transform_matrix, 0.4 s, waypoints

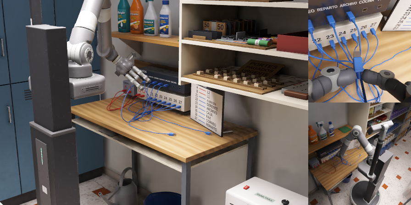R 547 129 1005, 59 -40 -70, -46 -88 11, 7, tips 0 -18 158, 30 94 176, 0 13 161, -30 93 177. Camera -931 -1673 1544, 63 72 -27, 75 -66 0
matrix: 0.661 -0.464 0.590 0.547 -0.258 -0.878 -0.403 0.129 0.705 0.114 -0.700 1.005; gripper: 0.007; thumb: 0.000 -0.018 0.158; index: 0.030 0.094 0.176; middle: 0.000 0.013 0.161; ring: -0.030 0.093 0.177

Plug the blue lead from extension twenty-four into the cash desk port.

matrix: 0.701 -0.261 0.663 0.562 -0.111 -0.959 -0.261 0.228 0.704 0.109 -0.702 1.005; gripper: 0.000; thumb: 0.000 -0.008 0.152; index: 0.030 0.094 0.177; middle: 0.000 -0.002 0.152; ring: -0.030 0.094 0.177
